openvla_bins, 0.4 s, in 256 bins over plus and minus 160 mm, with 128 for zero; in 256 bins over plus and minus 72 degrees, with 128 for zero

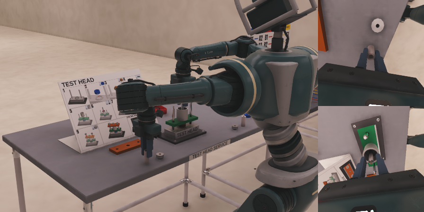R 102 -14 1653, -1 95 30, 67 22 -71, 28. L -45 174 1411, -1 96 30, 67 22 -71, 19. Base. Camera 628, 0 -95 -30

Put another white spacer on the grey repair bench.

128 131 129 128 128 128 64 128 130 128 128 128 128 0 128 128 128
